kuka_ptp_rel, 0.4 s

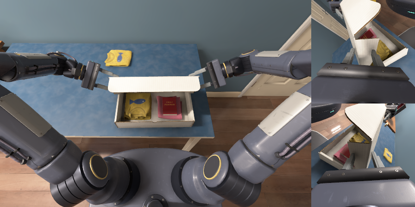R joints 24 32 7 97 35 73 -172, 447 -171 218, -6 87 -49, 70 39 60, 51. L joints 25 31 4 98 -144 -73 5, 442 185 218, -2 -87 -49, -71 36 -61, 51. Torso joints 521. Base. Head 0 60. Camera 39 0 738, 49 0 -87, 0 -100 0

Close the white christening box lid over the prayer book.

R: PTP_REL {A1 8.72, A2 0.95, A3 10.98, A4 1.61, A5 -5.14, A6 -3.64, A7 0.32}
R: GRIP(50.9)
L: PTP_REL {A1 0.86, A2 -0.05, A3 0.36, A4 1.63, A5 0.00, A6 1.14, A7 -3.83}
L: GRIP(51.1)
SET_torso({t1 -0.9})
